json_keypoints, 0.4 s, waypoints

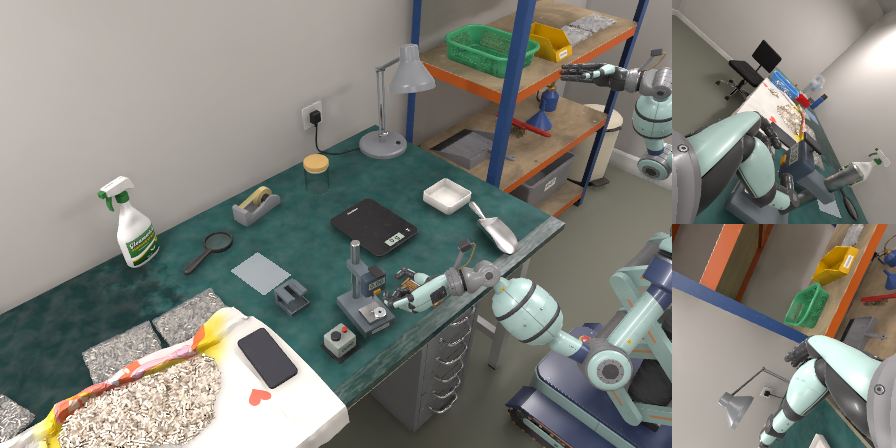R 555 -90 376, 61 79 4, 77 -58 -26, 96, tips 15 -12 123, 21 106 124, 4 106 125, -13 107 122. L 494 706 145, 94 26 -24, 29 -95 12, 25, tips 16 -18 106, 17 -74 107, 6 -44 74, -10 -40 66. Camera -94 1339 1072, 58 -48 -65, -66 -75 -4
{"right": {"points": [482.3, -185.8, 371.1, 510.0, -57.0, 390.9, 599.9, -124.0, 360.9], "thumb": [14.9, -12.0, 123.1], "index": [21.1, 105.6, 124.2], "middle": [3.9, 106.3, 125.3], "ring": [-12.5, 106.7, 121.6]}, "left": {"points": [381.5, 675.0, 173.4, 500.5, 684.6, 147.6, 487.1, 727.7, 142.0], "thumb": [15.8, -18.3, 106.2], "index": [16.7, -73.7, 107.0], "middle": [6.2, -43.6, 73.9], "ring": [-10.2, -39.8, 66.4]}}

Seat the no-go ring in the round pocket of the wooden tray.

{"right": {"points": [482.1, -185.9, 371.3, 509.8, -57.0, 391.1, 599.7, -124.0, 361.2]}, "left": {"points": [402.9, 683.4, 168.5, 497.7, 697.2, 92.7, 477.3, 738.2, 88.5], "thumb": [16.4, -17.6, 106.2], "index": [16.4, -75.4, 107.3], "middle": [6.2, -43.7, 74.0], "ring": [-10.3, -39.8, 65.6]}}
